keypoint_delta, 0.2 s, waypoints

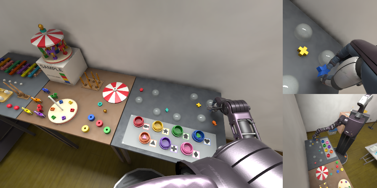R 370 615 342, 0 100 0, 31 0 95, 2, tips 13 30 104, 13 54 105, 6 37 58, -8 34 52, -18 33 47. Base. Head -20 54. Camera 679, 0 81 58, 100 0 0

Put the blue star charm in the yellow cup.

R411494476506501503492501496t500507498i501492498m500500497r500502497l500501498 B500500500 E501500
